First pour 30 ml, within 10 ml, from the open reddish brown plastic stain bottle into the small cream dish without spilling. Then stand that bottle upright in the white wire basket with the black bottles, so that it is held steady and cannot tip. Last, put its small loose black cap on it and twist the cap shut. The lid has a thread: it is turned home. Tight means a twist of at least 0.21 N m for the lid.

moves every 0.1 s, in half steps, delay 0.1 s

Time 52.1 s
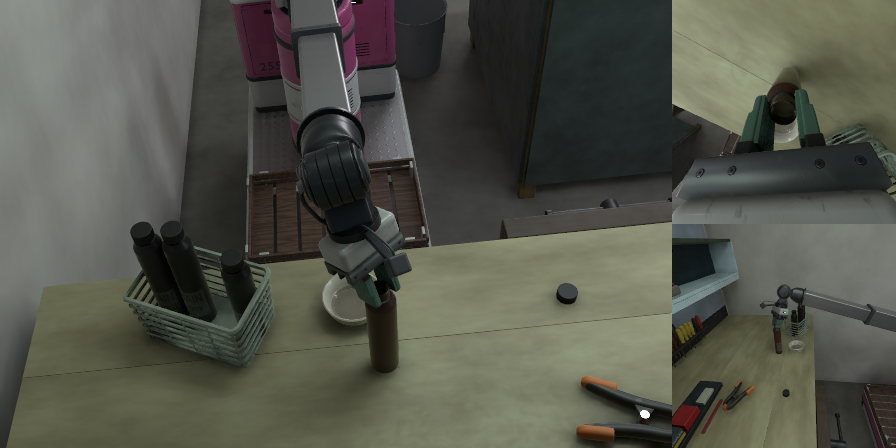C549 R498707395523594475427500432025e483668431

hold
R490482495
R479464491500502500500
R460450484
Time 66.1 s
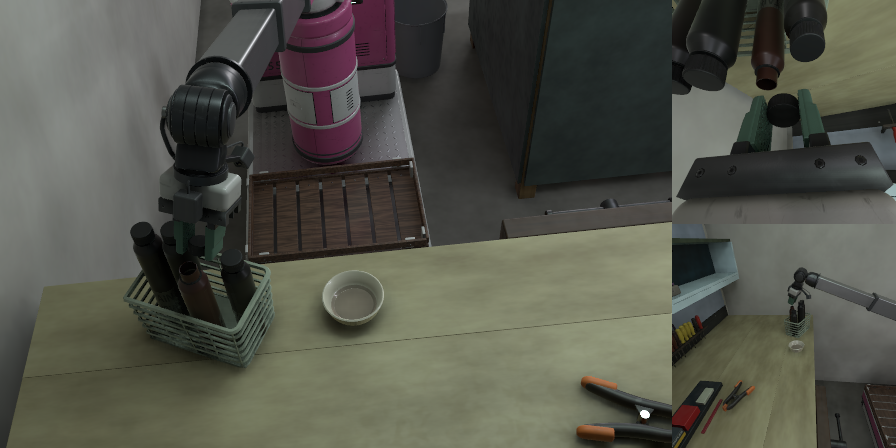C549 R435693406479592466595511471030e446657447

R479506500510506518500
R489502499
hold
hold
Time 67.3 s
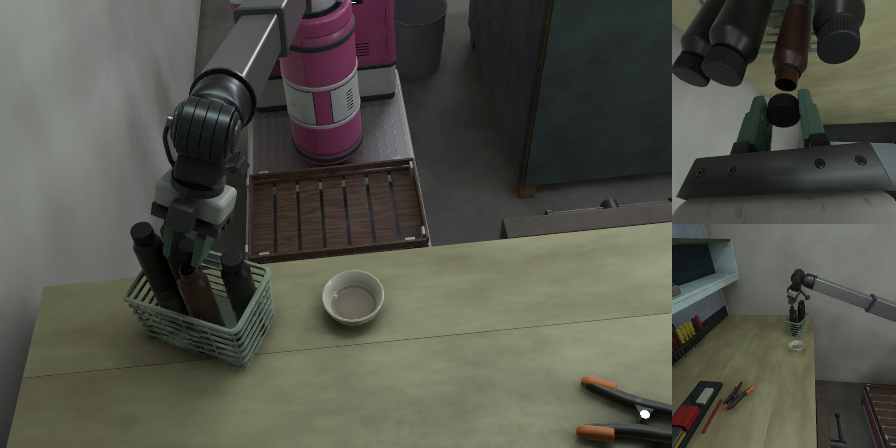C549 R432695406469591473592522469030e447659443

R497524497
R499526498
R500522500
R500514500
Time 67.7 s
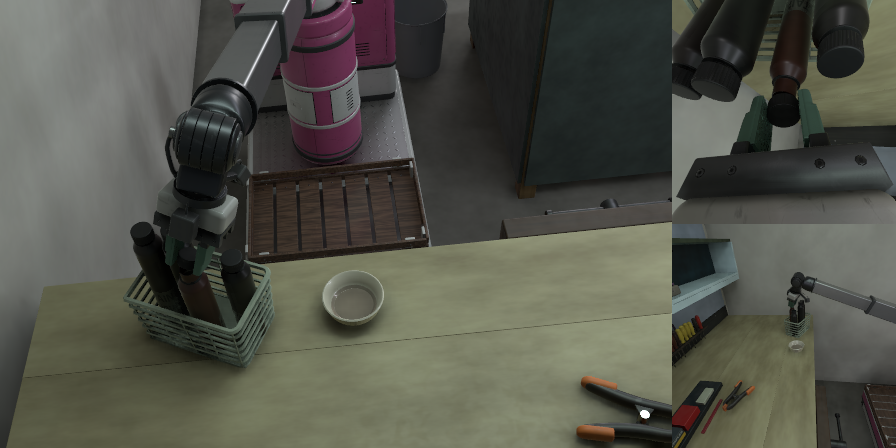C549 R431700406469591473592522469030e447663443

R499508498
R493502495
R491500492502500499500
R492500494511500488500
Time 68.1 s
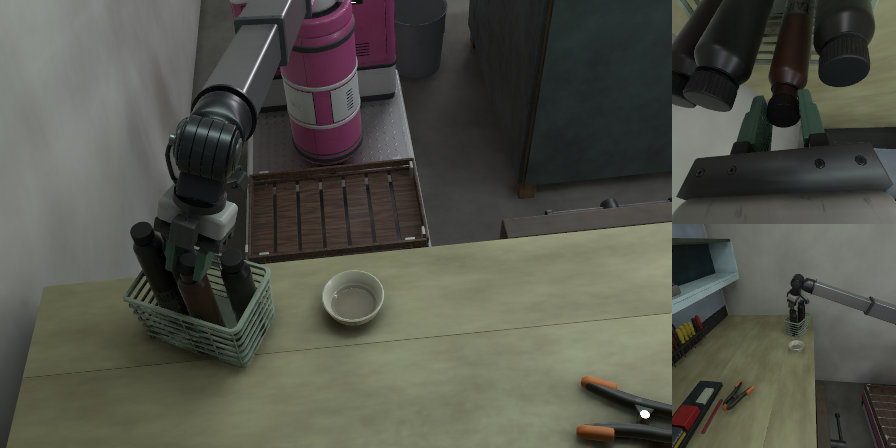C549 R430702405469591473592522469030e446665443

R497500497520500477500
R499498498523500472500
R500500500525500471500
R501502502525500471500
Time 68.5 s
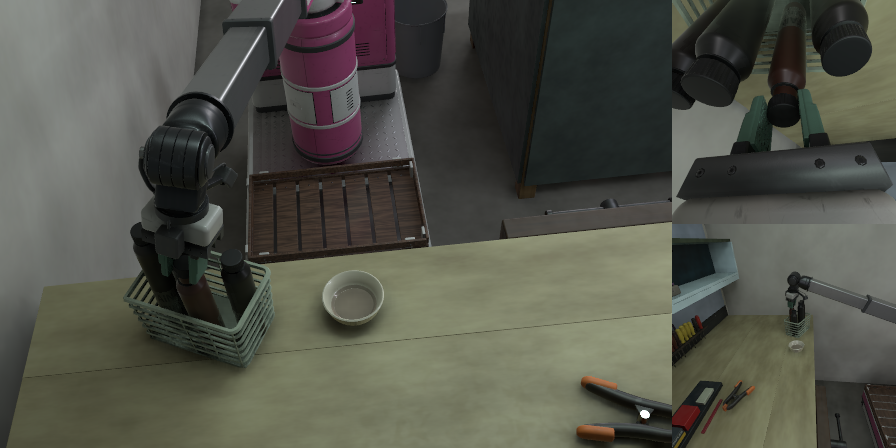C549 R430702404485598486595511471030e439663436

R501506502523500475500
R504510502515500484500
R504512502
R503508503
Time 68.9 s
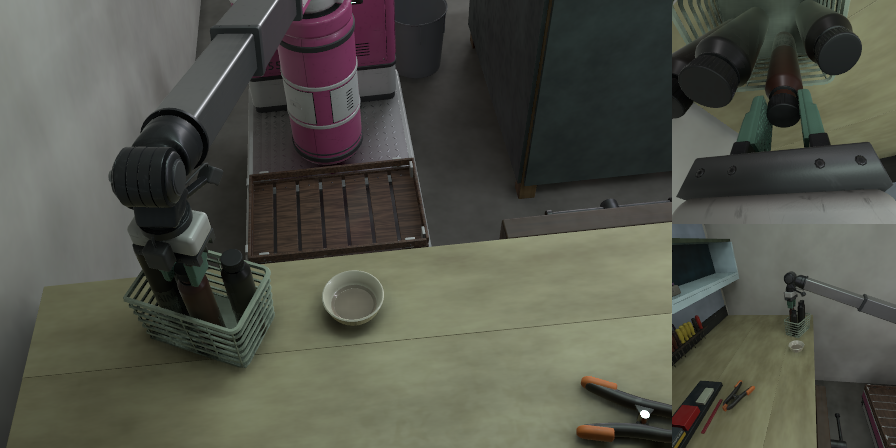C549 R430704405500600500596500472030e432663429

hold
hold
R502506499500518500500
R500508500500540500500
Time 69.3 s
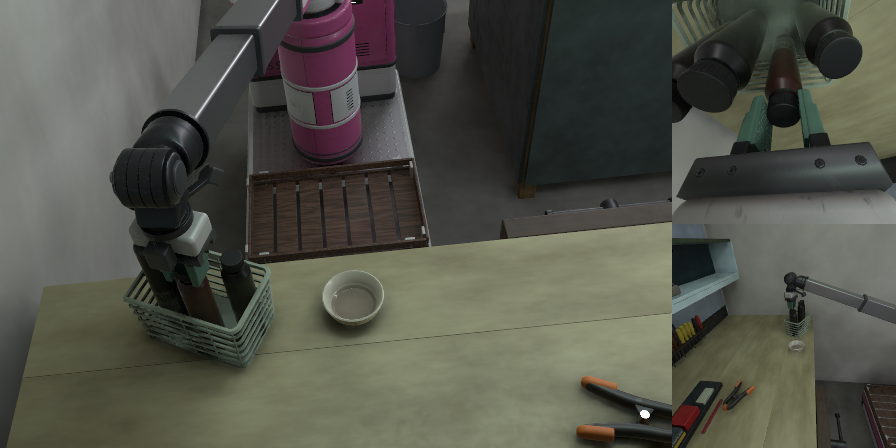C549 R430704405500600500595500470030e432663429

R500510500500564500500
R500512500500584500500
R500514500500600500500
R498514501500608500500
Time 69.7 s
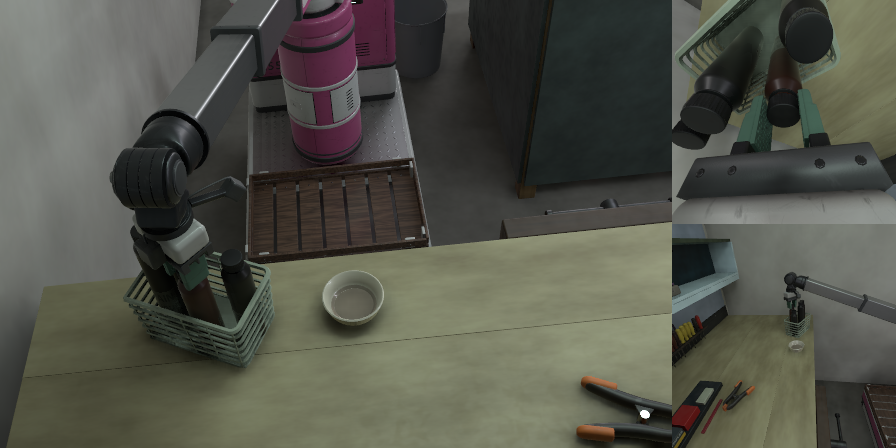C549 R430705405500600500568500426030e432664429

R498514501500610500500
R500516500502610499500
R501516502503610500500
R501516502501608502500
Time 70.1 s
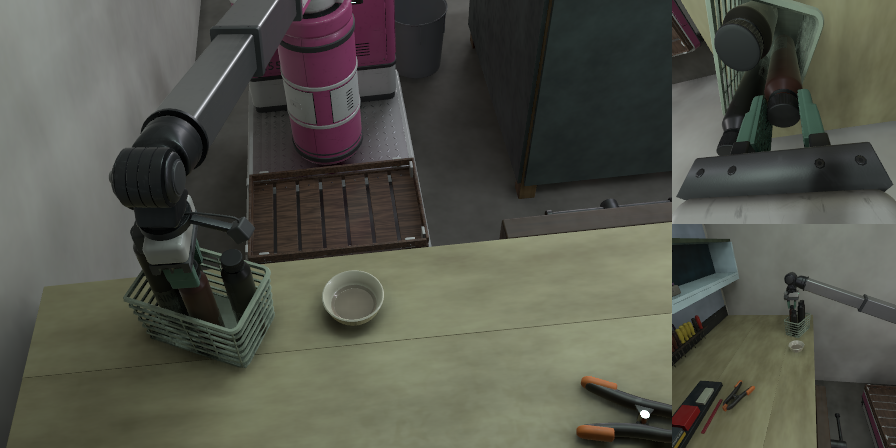C549 R430705405500600500493500400030e431664429

R501516502500606500500
R501516502502604499500
R501514502502600499500
R501514502503594500500
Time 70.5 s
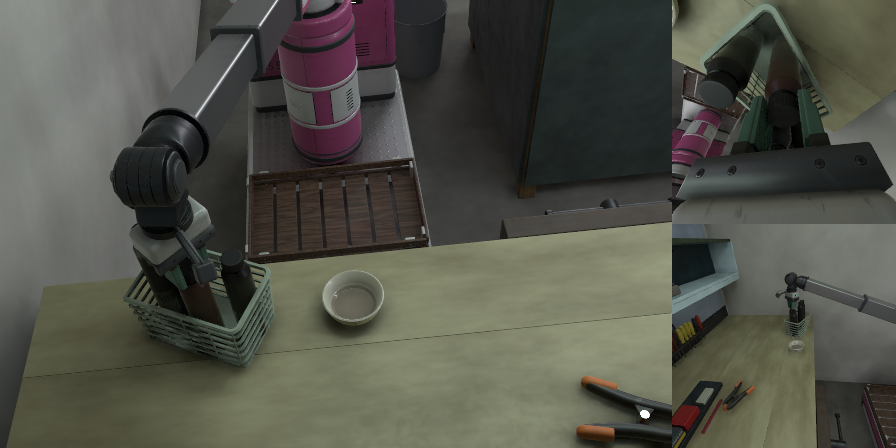C549 R430705406500600499425500434030e432664430

R501514502503584500500
R501514502502568499500
R501514502502540499500
hold
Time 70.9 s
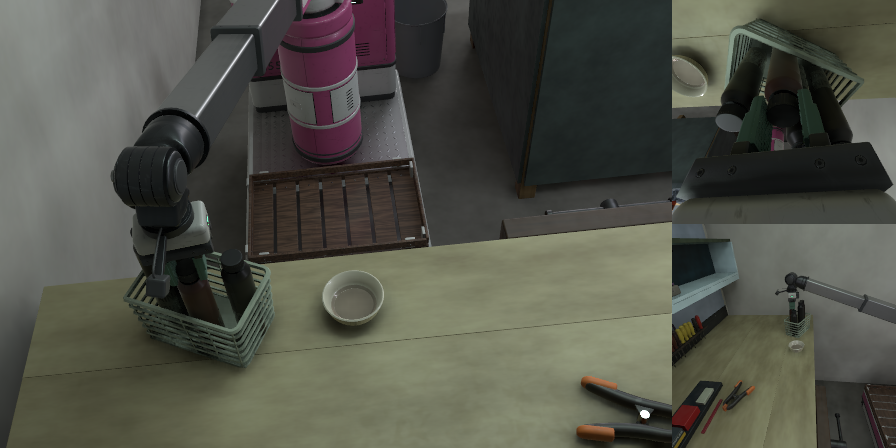C549 R430705406500600499401500484030e432664430

hold
R502504499503500500511
R502496496503496500500
R502494496500468500500
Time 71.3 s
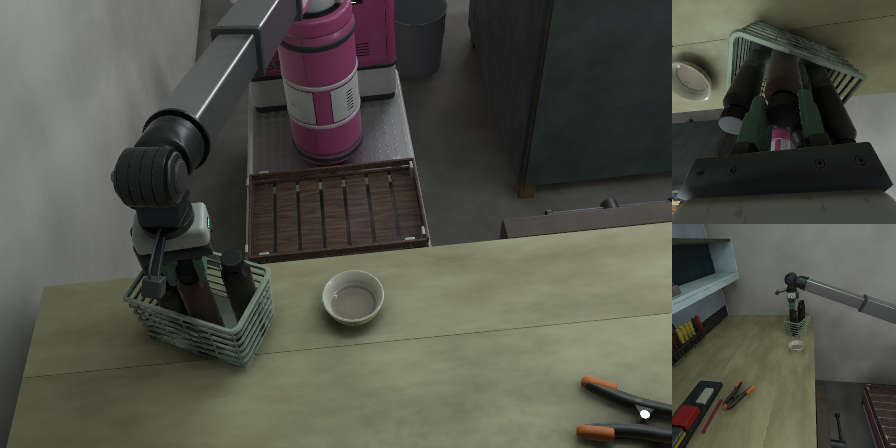C549 R430705405500600500401500486030e432664430

R502494499500436500500
R500498500500410500500
R500498500500394500500
R500498500500388500500
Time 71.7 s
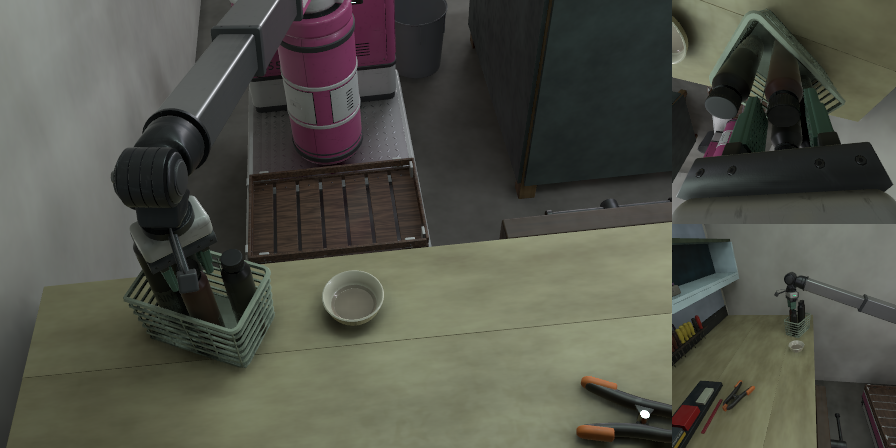C549 R430705405500600500422500438041e432663429

R500498500500386500500
R500498500500386500500
R500498500500386500500
R500498500500386500500
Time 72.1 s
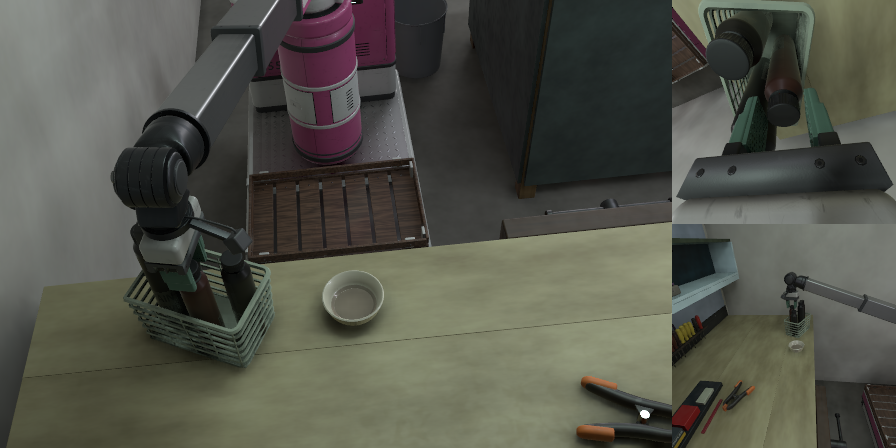C549 R430704405500600500496500400041e432663429

R500498500500384500500
R500498500500384500500
R500498500500388500500
R500498500500396500500
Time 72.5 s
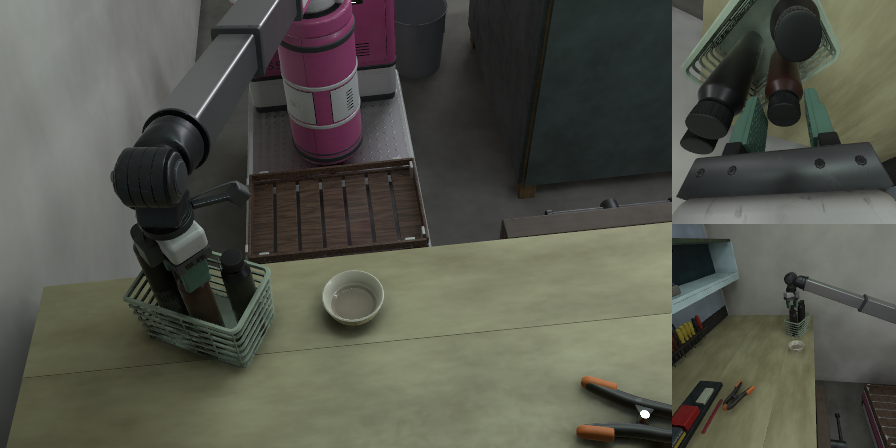C549 R430704405500600500573500432041e432663429

R502498499500410500500
R502498499500446500500
hold
R501498502500498500500
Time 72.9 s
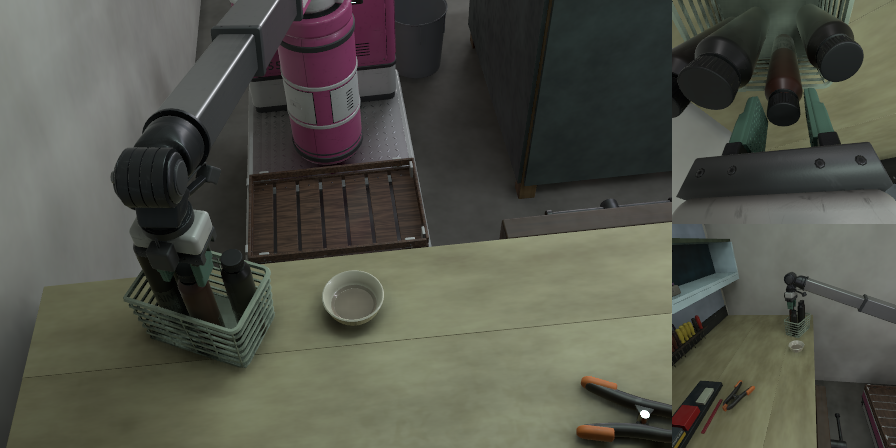C549 R431704405500600500598500478041e432663429

hold
R500498500500500500460
hold
hold
hold
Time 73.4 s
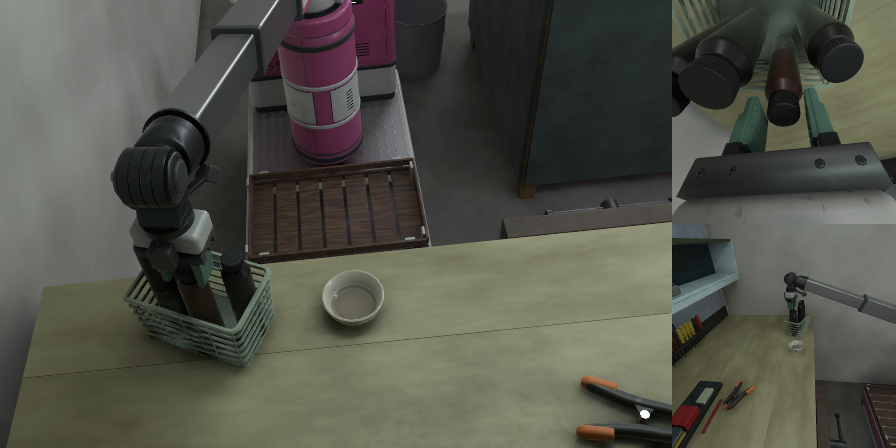C549 R431704405500600500598500479037e432663429

hold
R499498496
R496498493500506500500
R498504494500532500500
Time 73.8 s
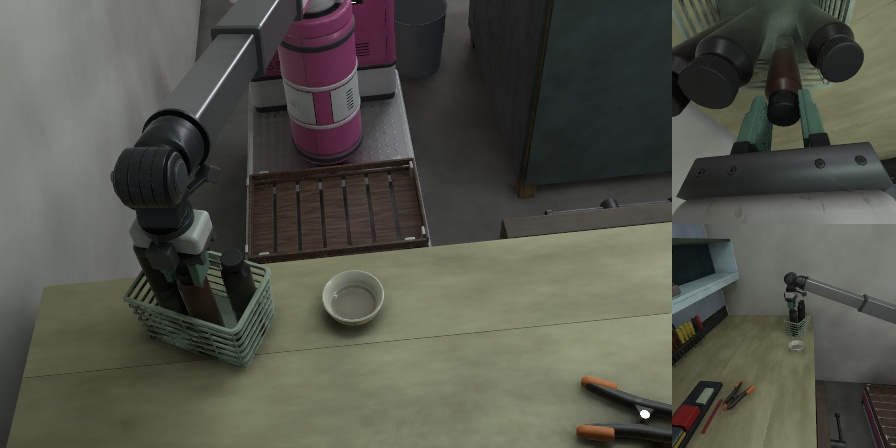C549 R430704405500600500598500479030e432663429

R500508497500562500500
R499514498500588500500
R499518498500604500500
R499524496500610500500
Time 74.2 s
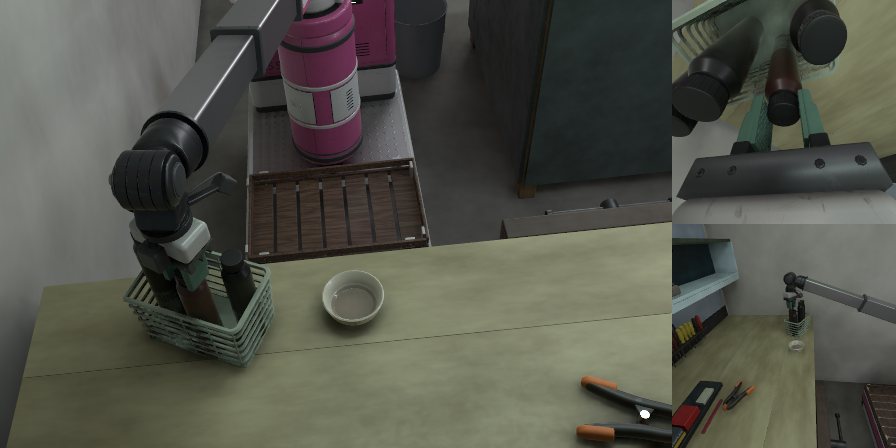C549 R430704404500600500581500441030e432663428

R498530494500612500500
R496532493500612500500
R495536491500612500500
R496538493500614500500
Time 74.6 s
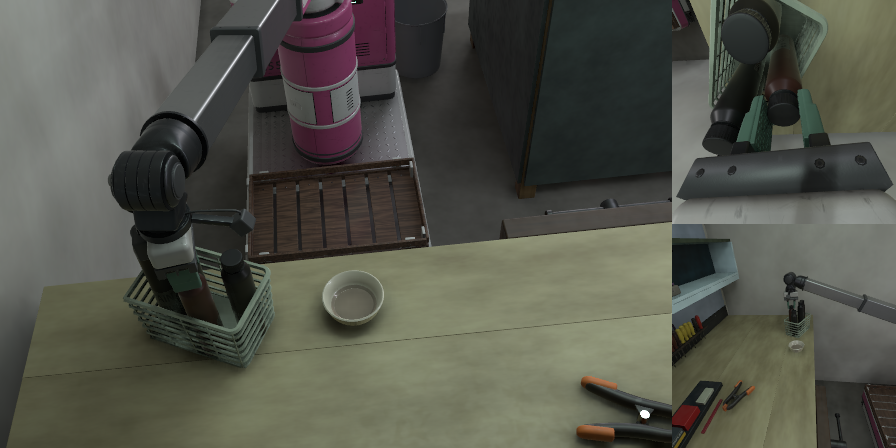C549 R430705404500600500511500401030e431664428

R496538493500614500500
R496538493498612501500
R496538493498608501500
R497502497500476500500
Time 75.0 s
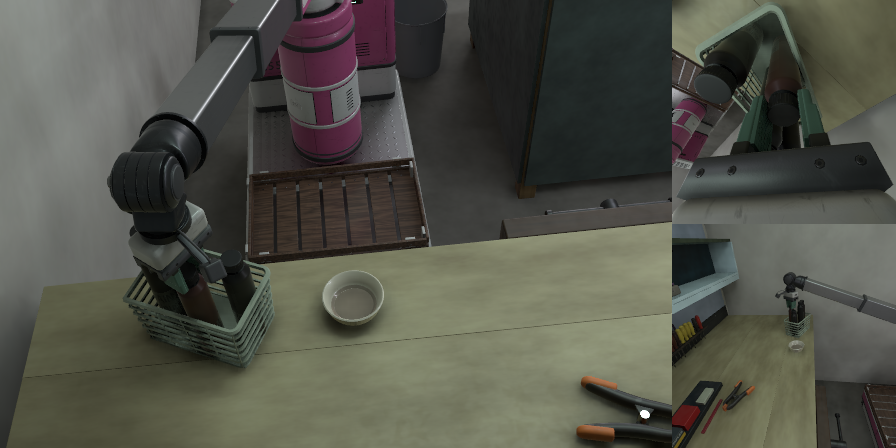C549 R430705404500600501435501424030e431664427

hold
hold
hold
hold
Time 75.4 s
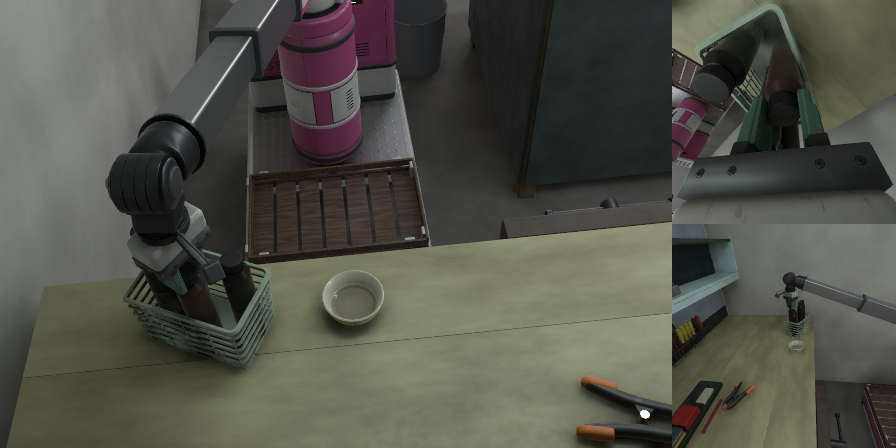C549 R430705404500600502443502418030e431664427

R502510499497500500500
R500516497496500501500
R499522496
R498528494497502500500
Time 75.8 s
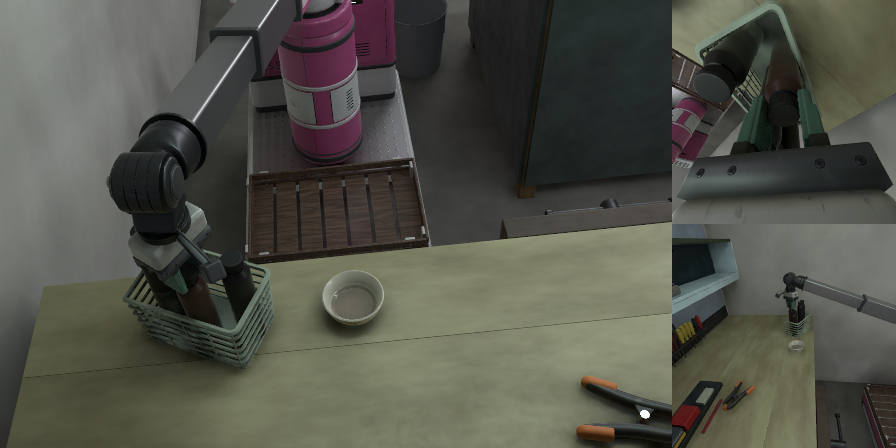C549 R430705404500600501443501418030e431664427

R498530491497508500500
R498532491496514501500
R496532493496524501500
R496532493497534500500
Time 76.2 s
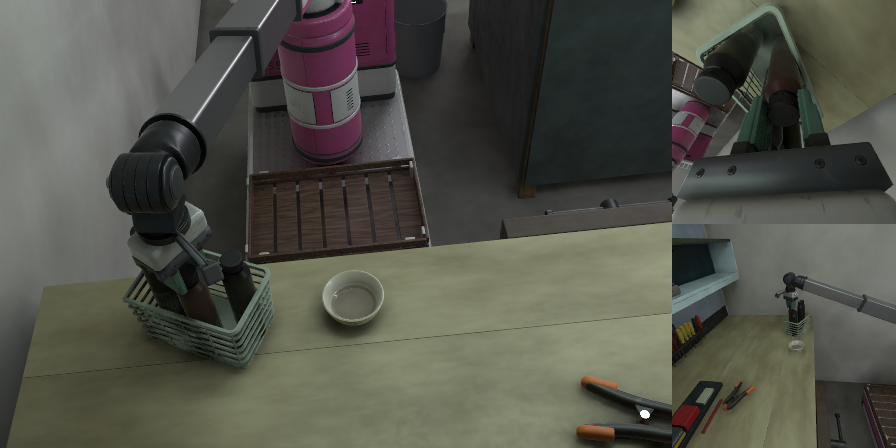C549 R430705404500600501439501421030e431664427

R496532493498538501500
R496532493498538501500
R495532494498532501500
R493532495498526501500
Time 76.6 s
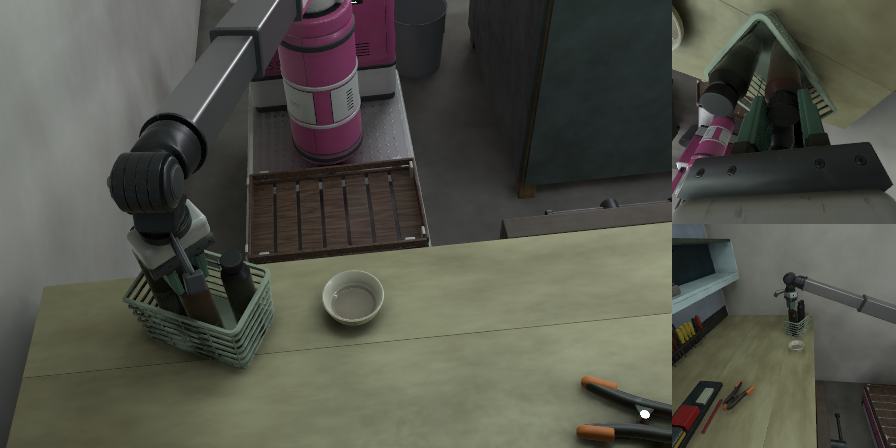C549 R430705403501600500421501438030e431664427

R493532495498516501500
R495532494500508503500
hold
hold
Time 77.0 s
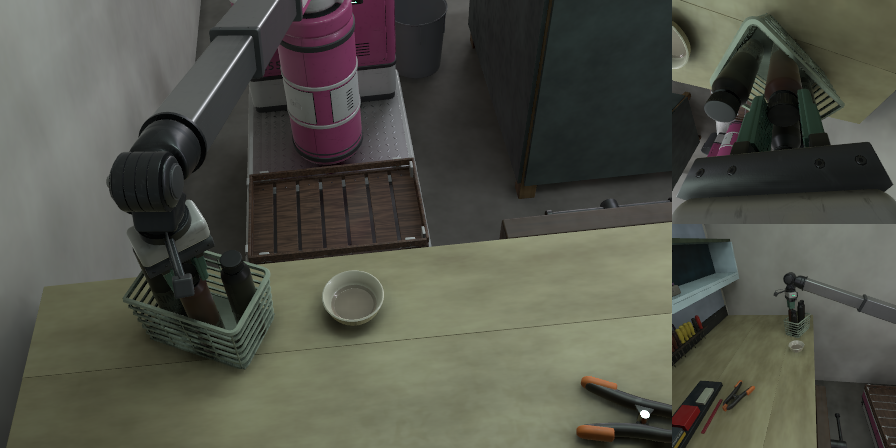C549 R430705403501600500415501448030e431664427

R493534495500546503500
R493534495500582503500
R493536495500562503500
R493532495
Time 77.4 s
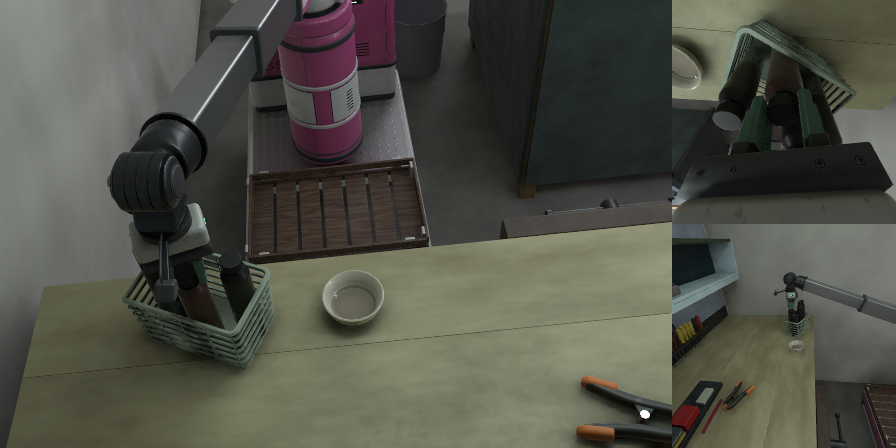C549 R430705403501600499403501475030e431664427

R496518498498508501500
R497506503
R501502510
R506502516
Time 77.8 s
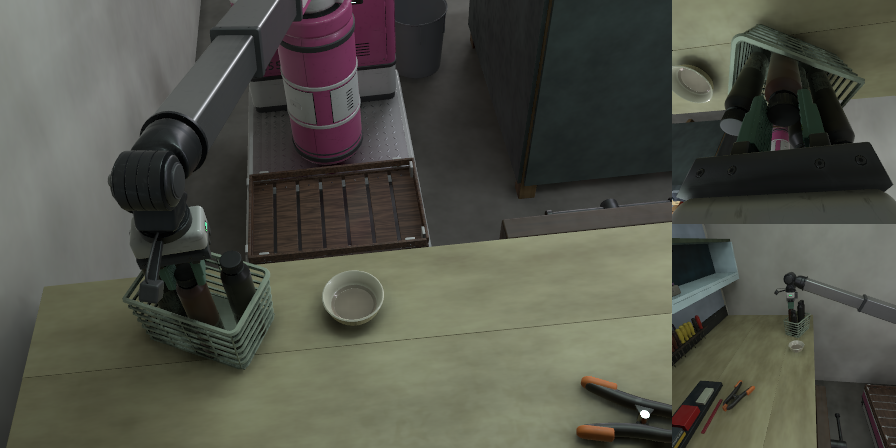C549 R430705404500600499401500486030e431664428

R505502515
hold
hold
R501502502
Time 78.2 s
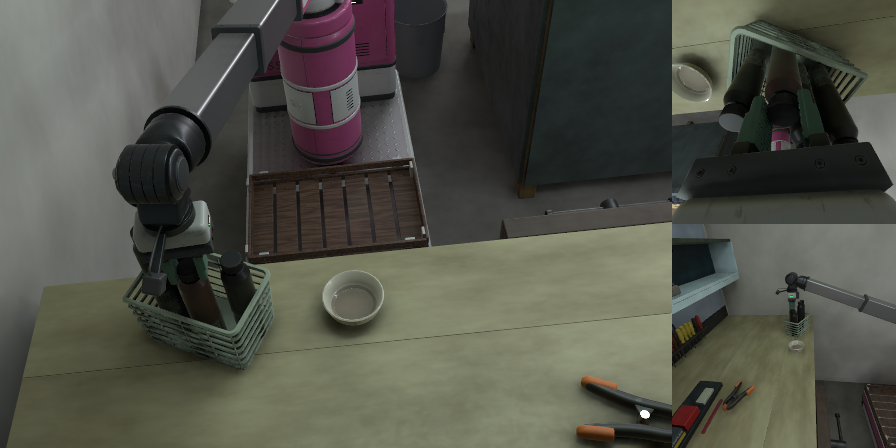C549 R431705406500600498401499486030e432664431

R500498500500500500500
hold
hold
hold
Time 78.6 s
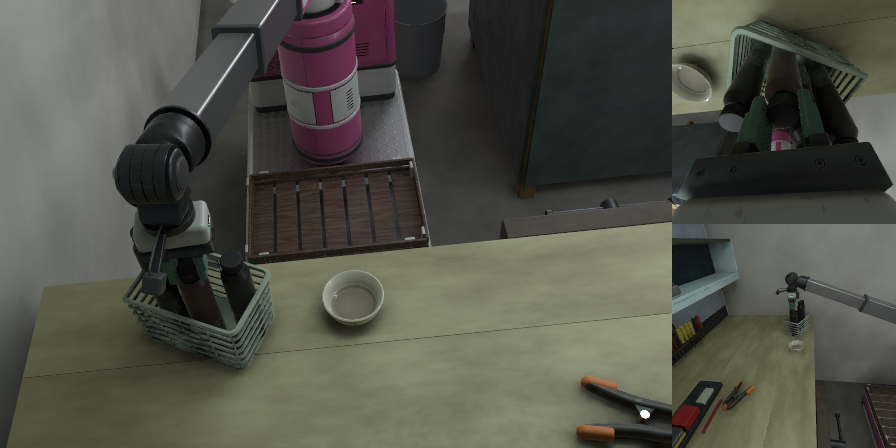C549 R431705406500600498401499486030e432664431

R500498500500500500514
hold
hold
hold
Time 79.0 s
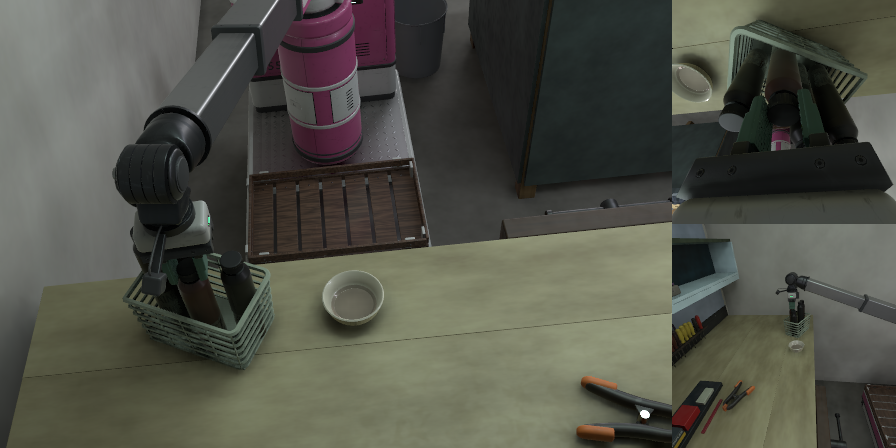C549 R431705406500600498401499486030e432664431

hold
R501482502503500500500
R503462503
R502442506496496501500
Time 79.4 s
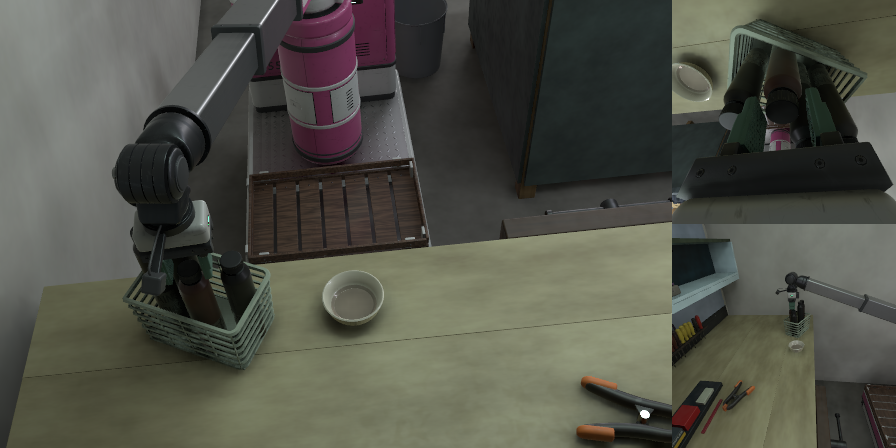C549 R431703406500600499401500486044e432662431

R502428511486490502500
R501432520474486507500
R502448527465482509500
R502454530461478510500
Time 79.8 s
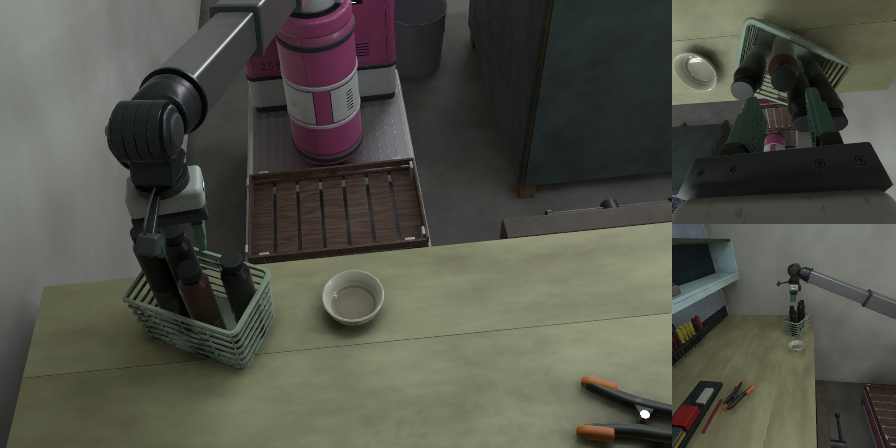C549 R431690408498599488402496480044e434651438

R502456530461478510500
R504456529464480510500
R504462526467482508500
R501470520474486507500
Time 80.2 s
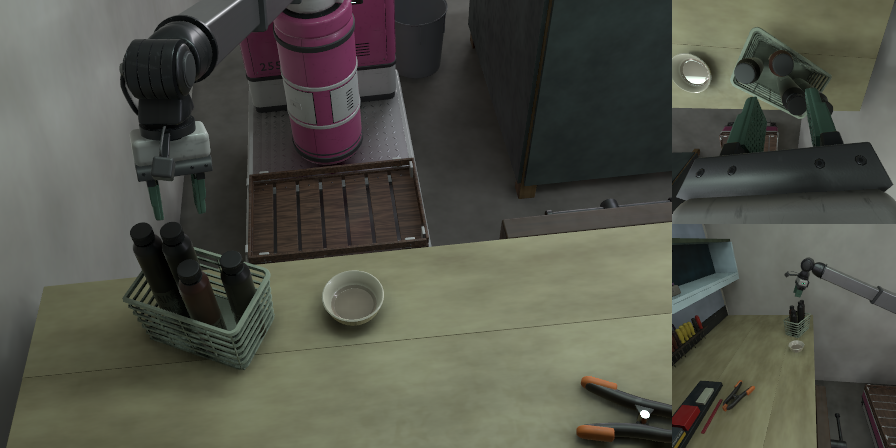C549 R432680415495592460407481468044e436646457

R502476514481490506500
R501486507489494502500
hold
R500498500500500500500
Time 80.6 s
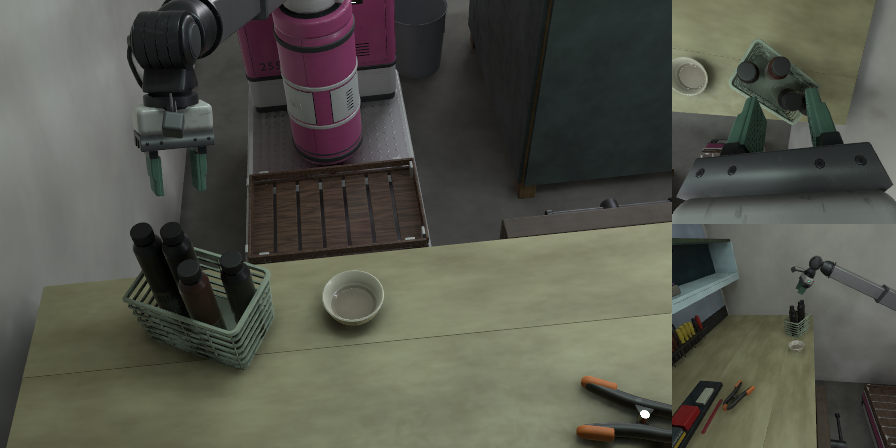C549 R432676418495584447411472464044e436645467

hold
hold
hold
hold
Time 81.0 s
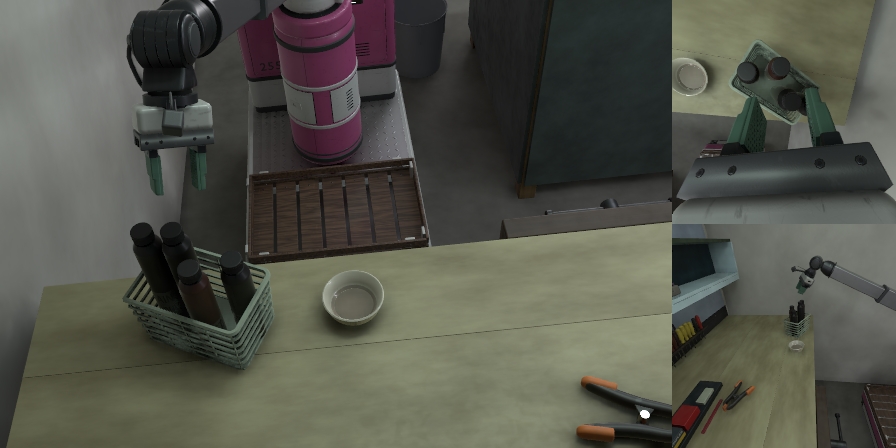C549 R432675418495584446411472464044e436645467

hold
hold
hold
hold
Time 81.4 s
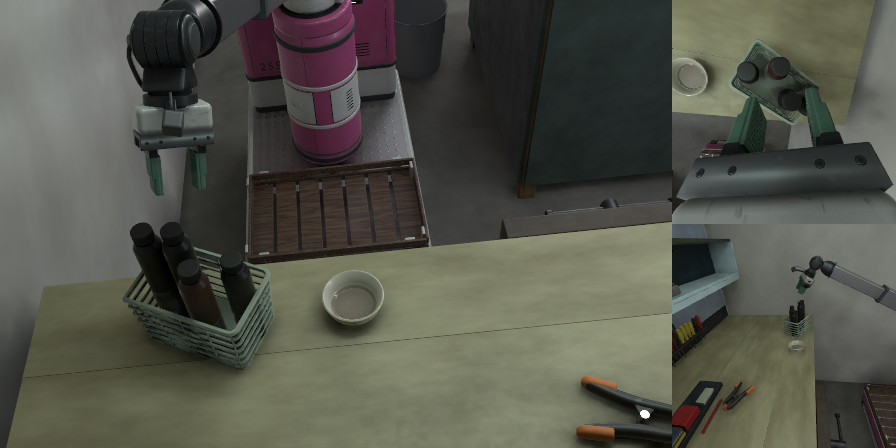C549 R432676418495584446411472464044e436645467

hold
hold
hold
hold
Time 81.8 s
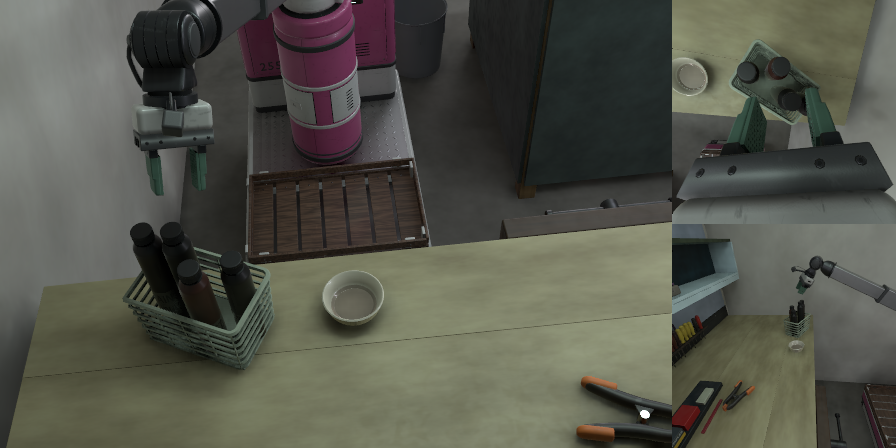C549 R432676418495584447411472464044e436645467

hold
hold
hold
hold
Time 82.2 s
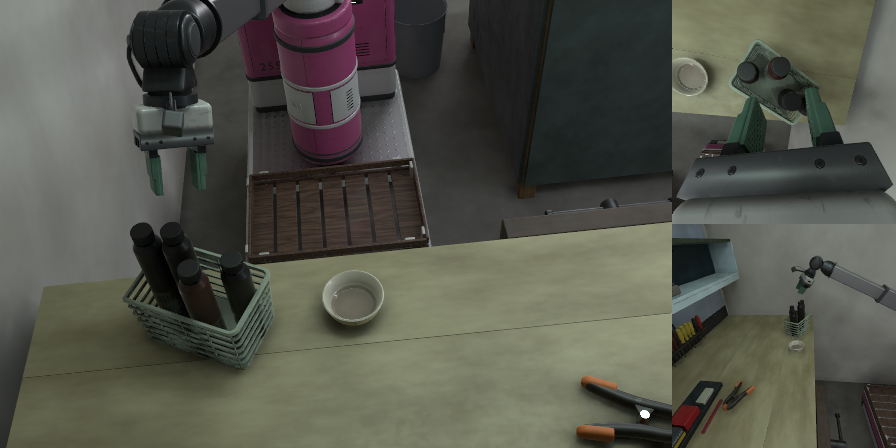C549 R432676418495584447411472464044e436645467

done
